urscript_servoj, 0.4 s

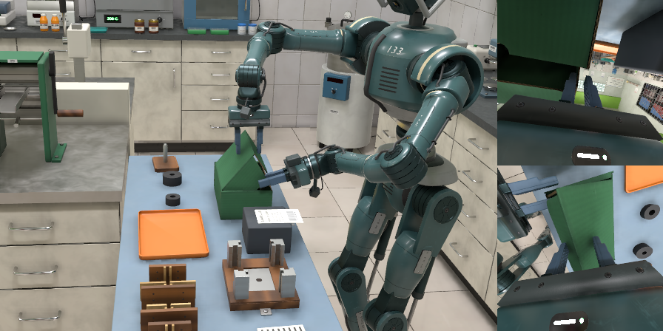R joints 95 13 -102 77 -81 81 -15, 498 -20 1021, -3 0 -100, 98 -20 -3, 47. L joints 58 37 -104 116 -26 -73 99, 487 74 962, 94 -19 -29, 21 98 4, 16. Torso joints 483. Base. Camera 1056 1581 1656, -31 -88 -37, -95 31 4
servoj([1.6500, 0.2187, -1.7823, 1.3478, -1.4197, 1.4129, -0.2676]) # right
rq_move(146) # right
servoj([1.0106, 0.6375, -1.8123, 2.0240, -0.4508, -1.2824, 1.7345]) # left
rq_move(218) # left
set_torso([0.483])
set_base([0.000, 0.000, 0.0000])

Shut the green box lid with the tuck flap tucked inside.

servoj([1.6432, 0.2160, -1.7860, 1.3397, -1.4235, 1.4074, -0.2726]) # right
rq_move(167) # right
servoj([0.9919, 0.6906, -1.8491, 2.1568, -0.4911, -1.3680, 1.7201]) # left
rq_move(217) # left
set_torso([0.482])
